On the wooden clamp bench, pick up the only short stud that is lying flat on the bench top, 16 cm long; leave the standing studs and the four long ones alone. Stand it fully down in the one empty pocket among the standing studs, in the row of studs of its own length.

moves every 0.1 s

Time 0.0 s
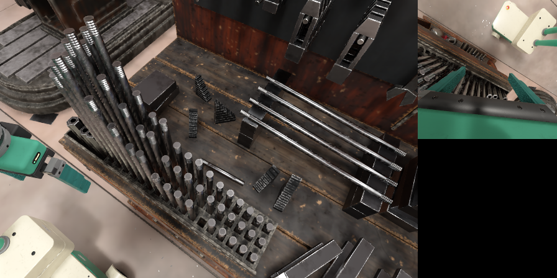C560 R415618290497600505402496518128e459559201

R500500500500500500490
R506499500501498499500
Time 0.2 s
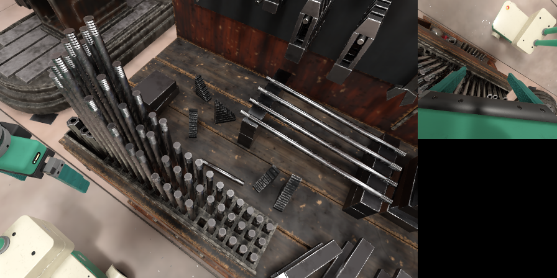C560 R415618290497600505402496517118e459559201

R516497501503496496473
R530495503505493493500
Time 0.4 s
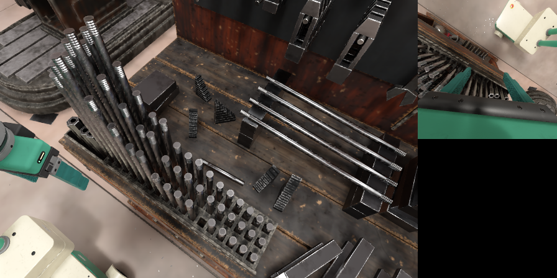C560 R419617291500600507401499513097e459559199

R542493504506489490479
R548491504507488489500
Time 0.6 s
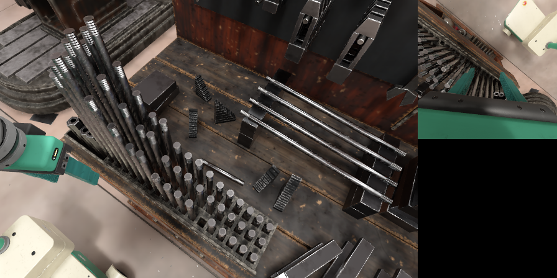C560 R429616292507599512400506505075e459559195

R550490505507487488480
R550491505507487487500
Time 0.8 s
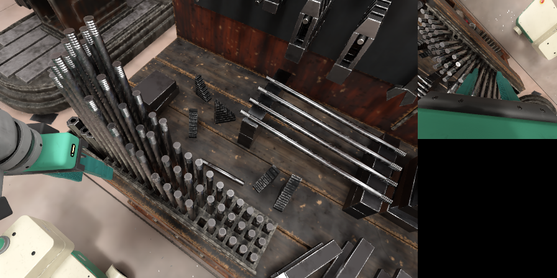C560 R439614293514597518401515496055e460560190

R549491505506488486487
R550490505506488487500
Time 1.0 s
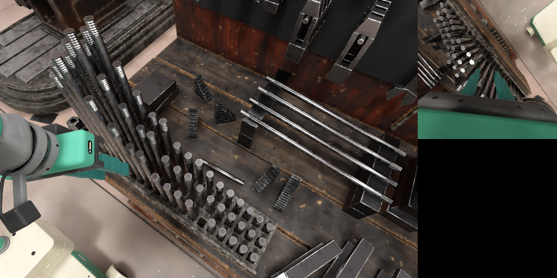C560 R450612294521595524404525488042e460560186

R550490505505488487494
R551491504503488488500e501509484
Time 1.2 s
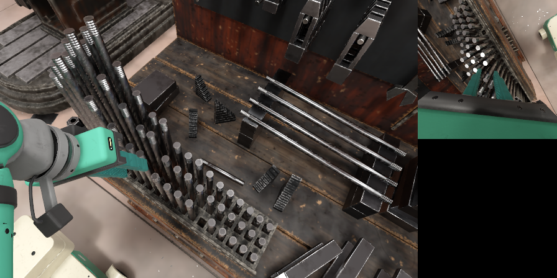C560 R461610295527592529408533480036e460561181

R550492505502487489500
R550495506500487491500
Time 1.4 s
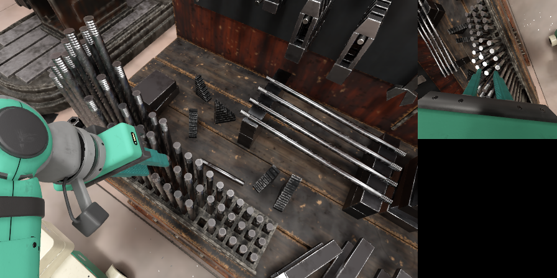C560 R471608296530590533413540471036e460564179

R550498507498487492500
R549503509496487495500
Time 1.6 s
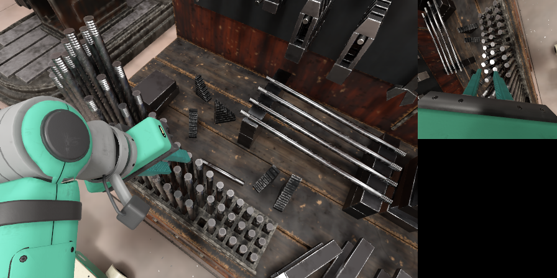C560 R482608298531589534418543462036e460565179

R547508509495487497500
R544514511493486500500
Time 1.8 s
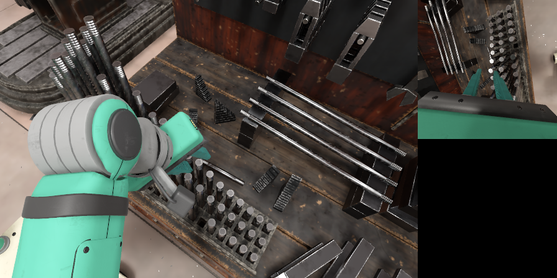C560 R492610300529590533423542452036e461566181

R542518514492486502500
R537522516491486503500
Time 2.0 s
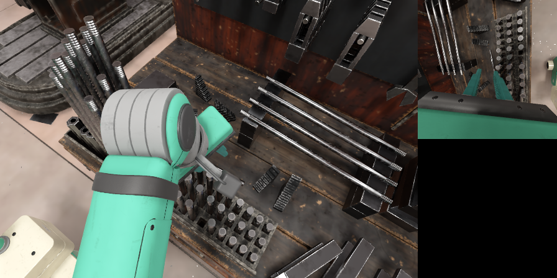C560 R501615303523593529427536442036e461568188

R532525516491486504500
R526528518490486505500
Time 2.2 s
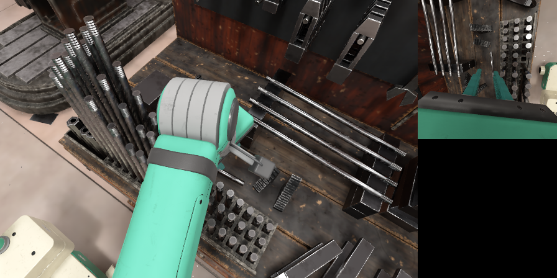C560 R507620306517595525433529432036e462570197

R519531519491487506500
R509536520491487506500
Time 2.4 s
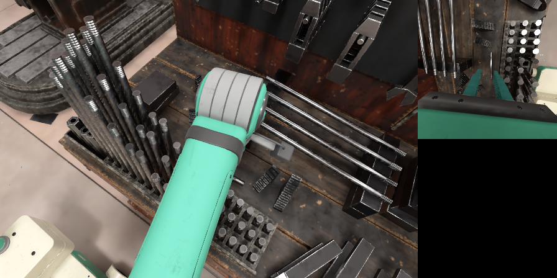C560 R511627310509598520439521424036e461572209

R503539519492488505500
R498538518494490504500
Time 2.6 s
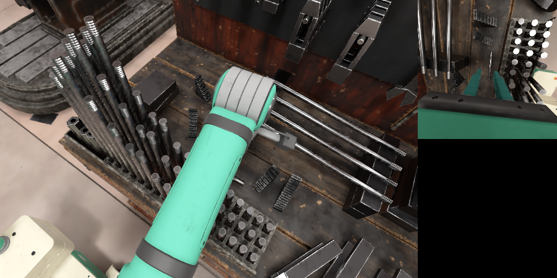C560 R511636314504599515445515418036e458576220

R496534514495492504500
R496526510497494502500
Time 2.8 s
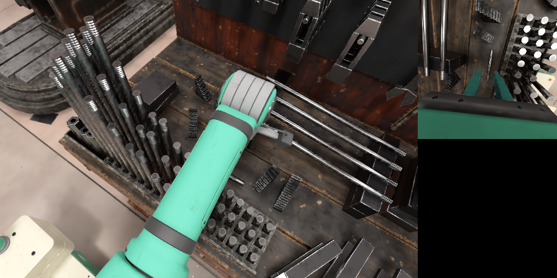C560 R510642317500599512450510414036e456579227

R497519508498496501500
R499510503
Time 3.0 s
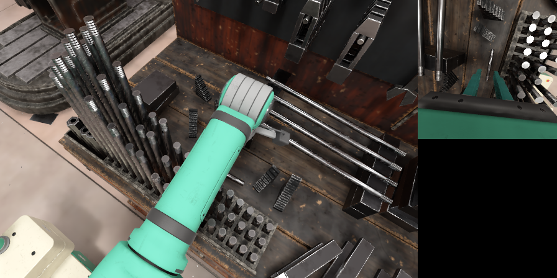C560 R510646318499599511452509413036e455581231

R498504503
hold
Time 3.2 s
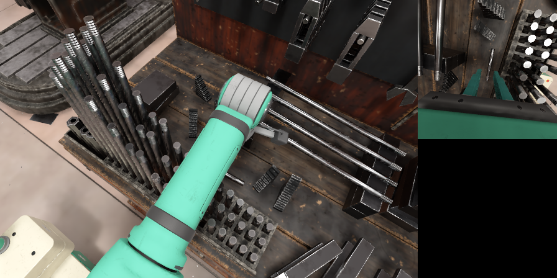C560 R510646318499599511452509413036e455582232

hold
R500502500500500501500
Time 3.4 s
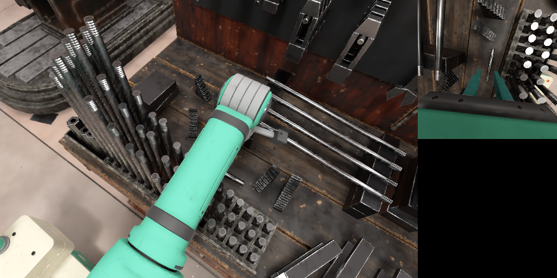C560 R510646318499599511452509413036e455582232

R500510499499501503500
R499522500497501504500
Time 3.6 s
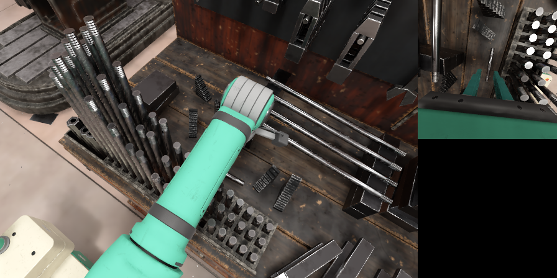C560 R510649318497599510451507413036e454583233

R499535500497501505500
R498543500497502505500
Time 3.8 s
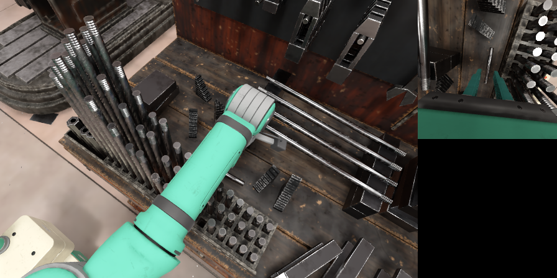C560 R509658318493599507450503414036e452586239

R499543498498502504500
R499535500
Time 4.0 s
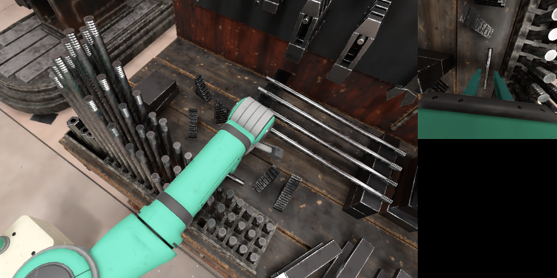C560 R509667318490599506449500414036e449591244

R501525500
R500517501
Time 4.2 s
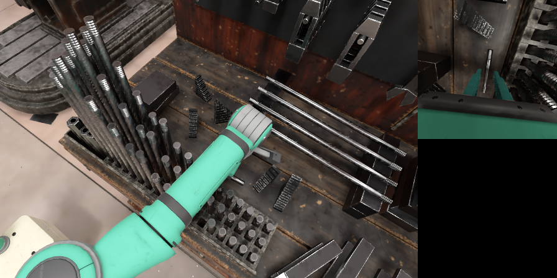C560 R509671318490599506449500414036e448594245

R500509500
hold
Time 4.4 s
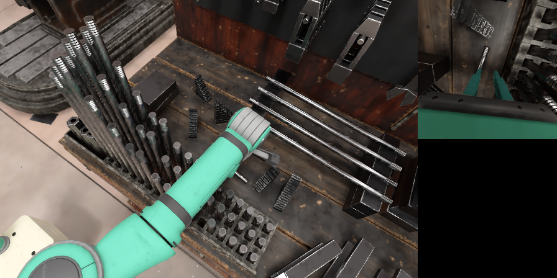C560 R509673318490599506449500414036e448595245

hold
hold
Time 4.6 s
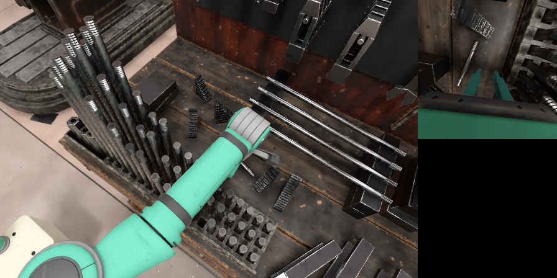C560 R509673318490599506449500414036e448595245

hold
hold
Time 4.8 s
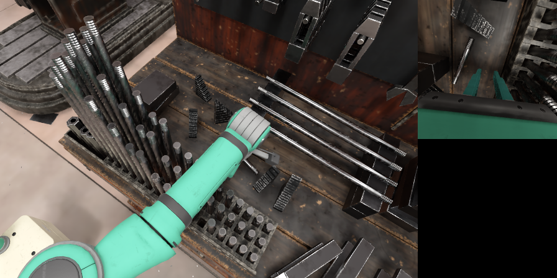C560 R509673318490599506449500414036e448595245

R505499503500503498500
R509499507502506496496
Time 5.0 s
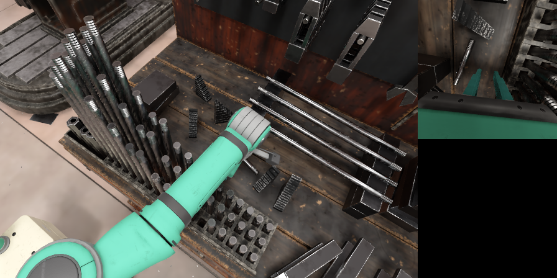C560 R510673319492599507446502416036e447595246

R514499512503510493500
R519500514504513491494
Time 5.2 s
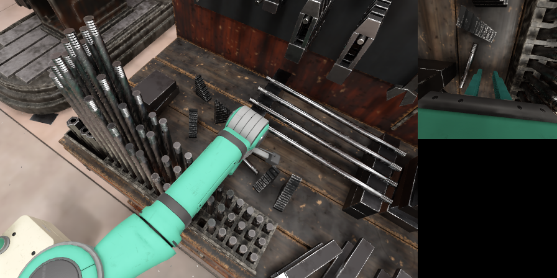C560 R514673322499600510440507420028e448595245

R520499517505514490500
R521499515505514490500
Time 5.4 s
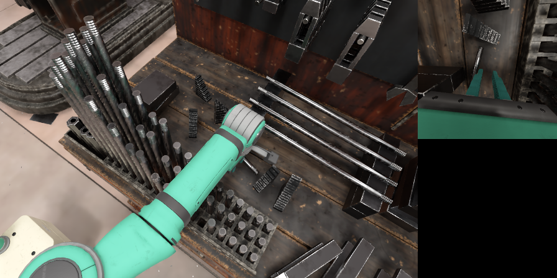C560 R518673325507599513433514427029e448595244

R518499514504512491500
R514499512503510493500
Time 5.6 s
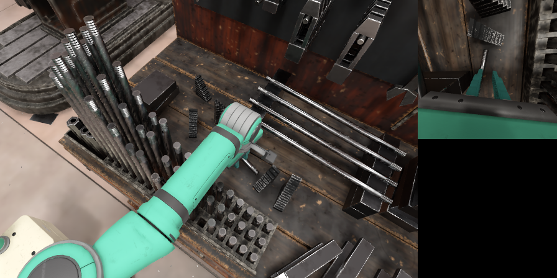C560 R521672328514598514428520434029e448595245

R511499508503508495500
R508499506502505496497
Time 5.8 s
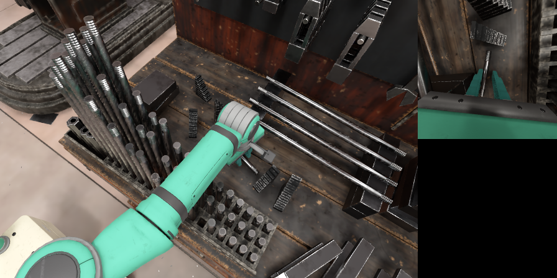C560 R523672329517597515425523438028e447595246

hold
hold
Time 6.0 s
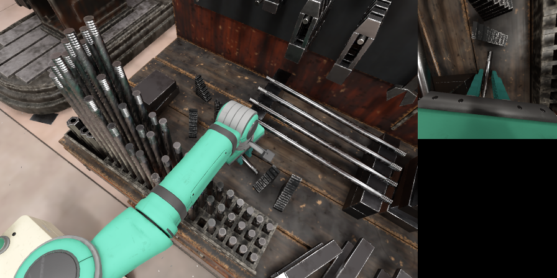C560 R524672330519597515425524439026e447595246

hold
hold
R500500500
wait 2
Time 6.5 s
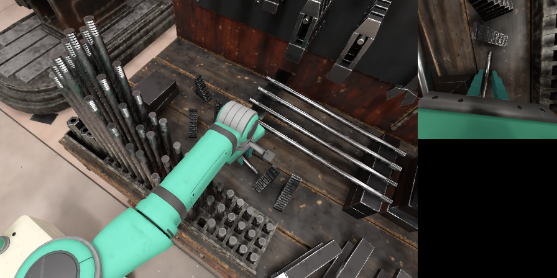C560 R524672330519597515425524439026e447595246

R501507501500501500500
R503514502
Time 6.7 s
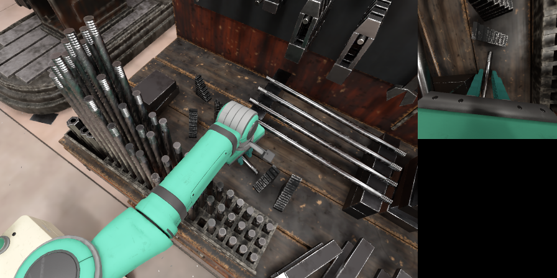C560 R524673330519597515424524439026e446595247

R503514503
R503509501
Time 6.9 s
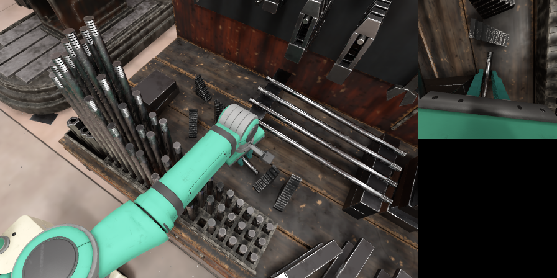C560 R525676331519597515424524439026e443597252

R502505501
R501503500
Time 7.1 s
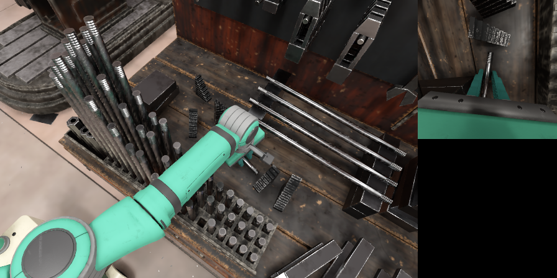C560 R525678331519597515424524440026e442598254

hold
hold
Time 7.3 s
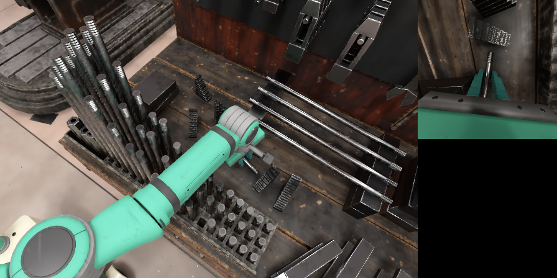C560 R525678331519597515424524440025e441598254

hold
R500500500500500500475
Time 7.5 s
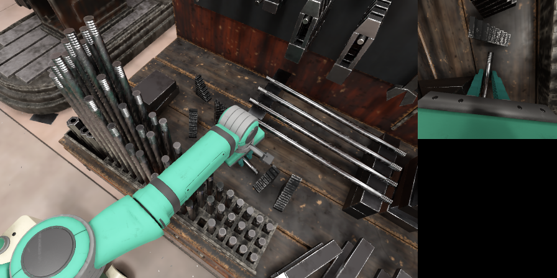C560 R525678331519597515424524440025e441598254

hold
hold
hold
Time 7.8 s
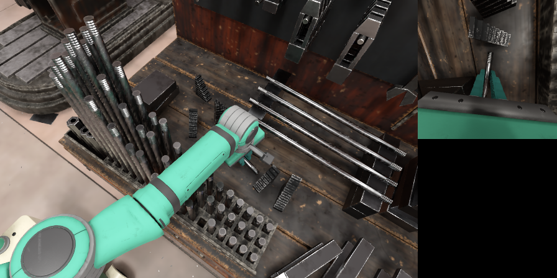C560 R525678331519597515424524439017e441598254

R499496499
R498488498
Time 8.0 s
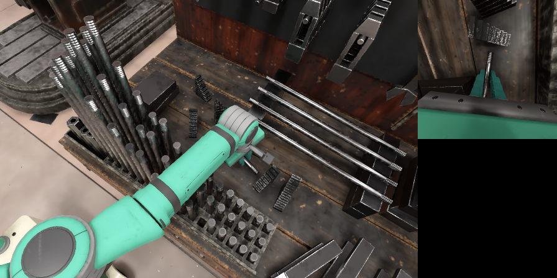C560 R525678331519597515424524439017e442598253

R497475496
R493465495
